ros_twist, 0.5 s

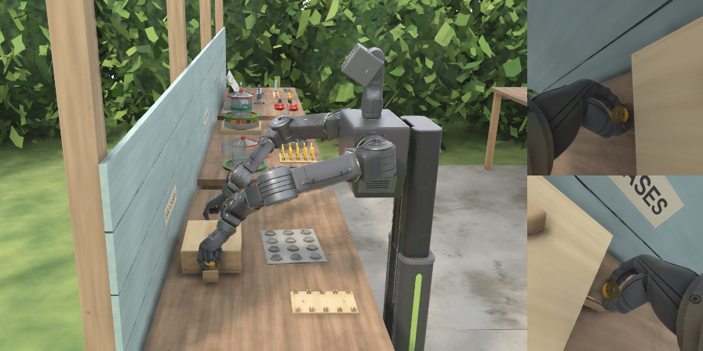R 563 -215 60, 0 0 -100, 99 -16 0, 31, tips 13 18 105, 20 61 105, 5 62 106, -8 34 56, -18 33 50. L 561 121 59, 0 0 -100, -87 -49 0, 26, tips 13 -19 104, 20 -58 106, 5 -57 105, -8 -33 55, -18 -32 50. Base. Camera 437 1704 882, -3 -95 -32, -100 3 0

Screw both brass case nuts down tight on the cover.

right_twist: {linear: {x: 0.000, y: 0.000, z: 0.001}, angular: {x: 0.00, y: 0.00, z: 0.00}}
right_gripper: {position: 0.032}
right_thumb: {thumb_x: 0.000, thumb_y: 0.000, thumb_z: 0.000}
right_index: {index_x: 0.000, index_y: 0.000, index_z: 0.000}
right_middle: {middle_x: 0.000, middle_y: 0.000, middle_z: 0.000}
right_ring: {ring_x: 0.000, ring_y: 0.000, ring_z: 0.000}
right_little: {little_x: 0.000, little_y: 0.000, little_z: 0.000}
left_twist: {linear: {x: 0.000, y: 0.000, z: 0.000}, angular: {x: 0.00, y: 0.00, z: -0.26}}
left_gripper: {position: 0.007}
left_thumb: {thumb_x: 0.005, thumb_y: -0.048, thumb_z: -0.017}
left_index: {index_x: -0.005, index_y: 0.025, index_z: -0.009}
left_middle: {middle_x: -0.001, middle_y: 0.020, middle_z: -0.009}
left_ring: {ring_x: 0.000, ring_y: 0.000, ring_z: -0.006}
left_little: {little_x: 0.002, little_y: 0.001, little_z: -0.006}
cmd_vel: {linear: {x: 0.000, y: 0.000}, angular: {z: 0.000}}
